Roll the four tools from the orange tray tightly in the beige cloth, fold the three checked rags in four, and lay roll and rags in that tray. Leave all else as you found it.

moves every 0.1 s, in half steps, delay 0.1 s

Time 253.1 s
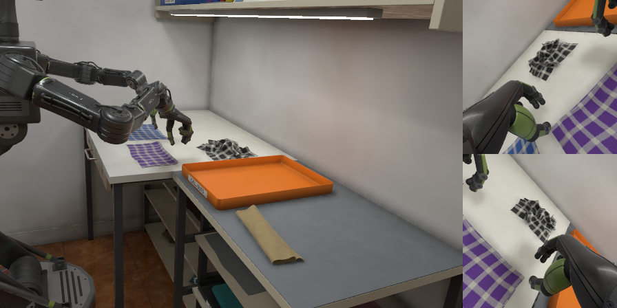C518 R456604611501600501578499563034t515522624i523572626m506571626r490541566l479539559e423568520 L434603665503600501402503480035t515478625i524428625m506428625r490460566l478461560e341558697

R482500498500488500500 L499498494500510502500
R472502496500482500500 L501500488500520500500
R462502496500474500500 L501500484500526498500
R454502496500468500500 L502502482500530500500
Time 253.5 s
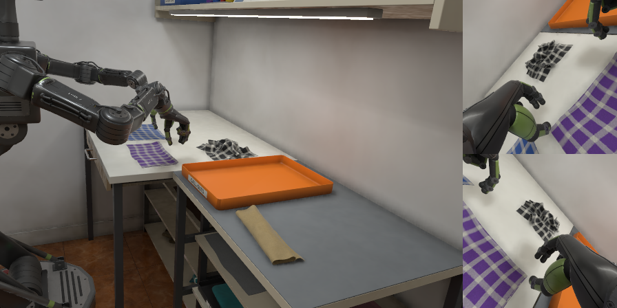C518 R453604611501600501572499569034t515522624i523572626m506571626r490541566l479539559e423568518 L434604664502600500401502488035t515478625i524428625m506428625r490460566l478461560e341558697

R451502498500466500500 L502502480500534500500
R451502498500466502500 L502502480500534500500e504494499
R449502497500466502500 L502502480500534500500
R450502495500466500500 L502502480498534500500
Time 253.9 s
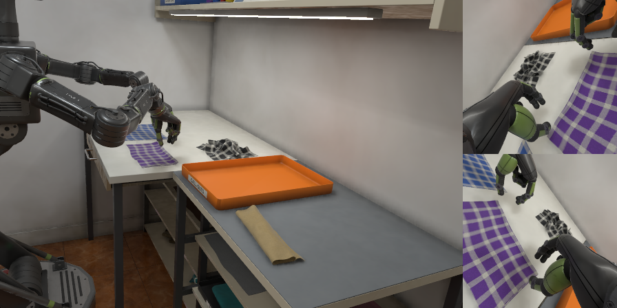C518 R442605610501600501551499586034t515522624i523572626m506571626r490541566l479539559e421569513 L435605659502600500401502515035t515478625i524428625m506428625r490460566l478461560e342557697

R451504498500466500500 L502504480498534500500
R453504500500466502500 L502504480500534500500
R454504504500466502500 L503504476500534500500
R458506513500468500500e504496509 L504506472500534500500
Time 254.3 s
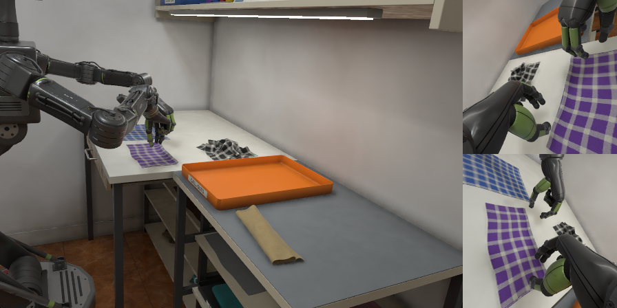C518 R433606610501600501530499595034t515522624i523572626m506571626r490541566l479539559e421569511 L436606656502600499407502537035t515478625i524428625m506428625r490460566l478461560e343558696

R460508524500466500500 L504508470500534500500
R465510531500466500500 L505508466500534500500
R466512534500466502500 L506510464500534500500
R466512534500466502500 L506510462500534500500
